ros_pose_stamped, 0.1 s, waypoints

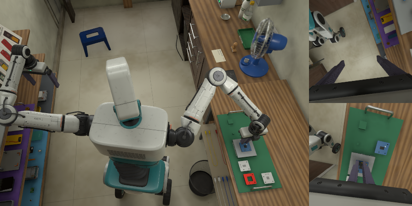R 171 -596 890, 0 0 -100, 31 -95 0, 14. L 286 540 1098, 0 0 -100, 0 100 0, 128. Base. Camera -359 -191 2139, 50 9 -86, 14 -99 -3
right_pose: {position: {x: 0.1706, y: -0.5958, z: 0.8901}, orientation: {x: -0.988, y: -0.157, z: -0.002, w: 0.000}}
right_gripper: {position: 0.0145}
left_pose: {position: {x: 0.2860, y: 0.5400, z: 1.0983}, orientation: {x: 0.000, y: 1.000, z: 0.000, w: 0.000}}
left_gripper: {position: 0.1280}
base: {forward: 0.0000, left: 0.0000, turn_left: 0.000}

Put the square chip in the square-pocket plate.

right_pose: {position: {x: 0.1521, y: -0.6092, z: 0.8857}, orientation: {x: -0.992, y: -0.128, z: 0.001, w: 0.000}}
right_gripper: {position: 0.0118}
left_pose: {position: {x: 0.2865, y: 0.5400, z: 1.0984}, orientation: {x: 0.000, y: 1.000, z: 0.000, w: 0.000}}
base: {forward: -0.0002, left: 0.0001, turn_left: 0.000}
